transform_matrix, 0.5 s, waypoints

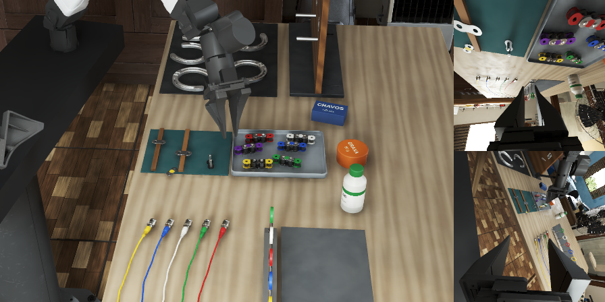R 218 -191 195, 67 53 -52, 72 -33 61, 75. L 544 20 96, 38 -59 -71, 84 54 -1, 21. Camera 835 -1192 1004, -19 77 -61, 97 24 0
right matrix: -0.150 0.725 0.673 0.218 0.786 -0.325 0.525 -0.191 0.599 0.607 -0.521 0.195; gripper: 0.075
left matrix: -0.392 0.839 0.377 0.544 0.593 0.544 -0.594 0.020 -0.703 -0.009 -0.711 0.096; gripper: 0.021

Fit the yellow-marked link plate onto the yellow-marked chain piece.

right matrix: -0.150 0.725 0.672 0.218 0.786 -0.325 0.526 -0.191 0.599 0.607 -0.521 0.195
left matrix: 0.000 1.000 0.003 0.475 0.701 0.002 -0.713 -0.008 -0.713 0.002 -0.701 0.089
